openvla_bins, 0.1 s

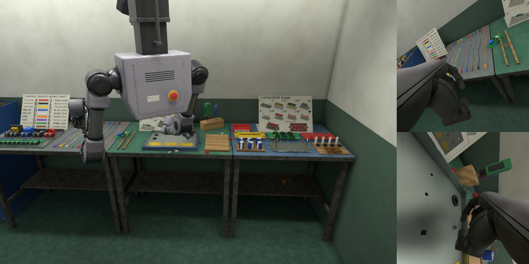R -49 41 1850, 55 82 15, 52 -48 71, 6, tips 15 32 108, 22 62 110, 5 43 74, -11 40 66, -27 37 60. L -675 2 1490, 1 92 40, 45 35 -82, 8, tips 15 -30 108, 22 -63 110, 5 -43 74, -11 -40 66, -27 -37 59. Base. Camera 1599, -1 -92 -40

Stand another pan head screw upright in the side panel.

129 127 127 134 124 138 16 128 128 128 128 128 128 128 128 128 128 128 128 128 128 128 128 128 128 128 128 128 23 128 128 128 128 128 128 128 128 128 128 128 128 128 128 128 128 128 128
